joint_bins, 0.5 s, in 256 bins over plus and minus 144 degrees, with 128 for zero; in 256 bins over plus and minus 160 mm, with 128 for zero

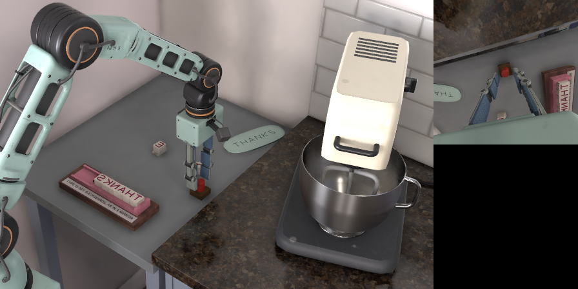R joints 13 33 -4 94 2 53 79, 534 -145 904, 0 0 -100, -99 12 0, 39. Torso joints 312. Base. Camera -486 -730 1903, 70 37 -61, 49 -87 3

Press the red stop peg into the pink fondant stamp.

128 128 128 128 128 127 128 72 128 128 128 128
